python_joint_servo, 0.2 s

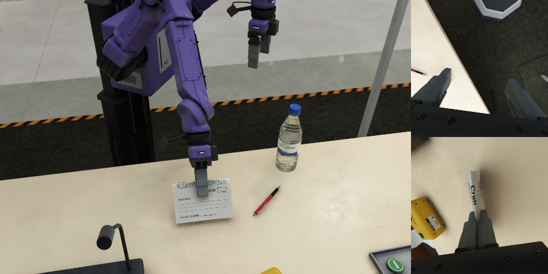R joints 149 -7 -33 115 21 -17 -64, 481 -499 79, 29 -43 -85, -47 71 -52, 6. L joints 129 -8 75 53 91 122 -163, 480 -95 273, 0 0 -100, 0 100 0, 94. Torso joints 685. Camera 794 -1143 821, -33 71 -62, 91 42 0
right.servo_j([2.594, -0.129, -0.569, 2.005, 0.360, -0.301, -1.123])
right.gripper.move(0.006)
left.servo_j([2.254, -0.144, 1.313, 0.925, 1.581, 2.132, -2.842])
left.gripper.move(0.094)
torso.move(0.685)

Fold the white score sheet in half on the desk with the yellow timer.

right.servo_j([2.522, -0.234, -0.549, 2.111, 0.338, -0.001, -1.134])
right.gripper.move(0.001)
left.servo_j([2.253, -0.145, 1.313, 0.924, 1.581, 2.131, -2.842])
